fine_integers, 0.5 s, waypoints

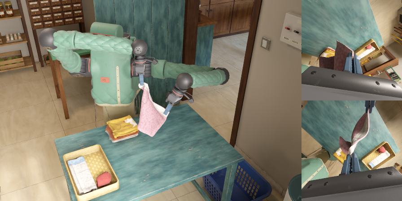R 565 246 456, 4 5 -100, 100 -3 3, 4. L 678 382 332, 11 -45 -89, 86 -41 32, 3. Base. Camera 2047 321 1282, -84 -2 -54, -1 100 -1
56497,24584,45599,-22481,-21772,-933,397,67834,38208,33211,23046,13604,-1811,280,0,0,0

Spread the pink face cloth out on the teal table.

55630,27275,41069,-25594,-17955,-579,0,69664,41497,32552,25417,12559,-889,0,3,-7,-8
